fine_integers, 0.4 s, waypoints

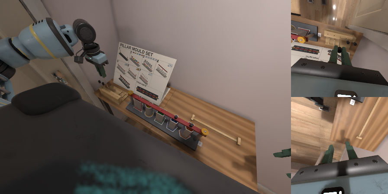R 338 -310 211, 0 0 -100, 91 41 0, 38. L 402 454 207, 0 -1 -100, 10 100 -1, 13. Base. Head 28 51. Camera 122 36 553, 56 30 -77, 47 -88 0
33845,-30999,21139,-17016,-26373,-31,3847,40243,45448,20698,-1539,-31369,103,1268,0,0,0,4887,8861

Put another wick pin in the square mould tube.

33839,-30980,21109,-17013,-26370,-29,3847,40268,38580,24702,-1545,-31329,95,668,1,-6,-1,4867,8861
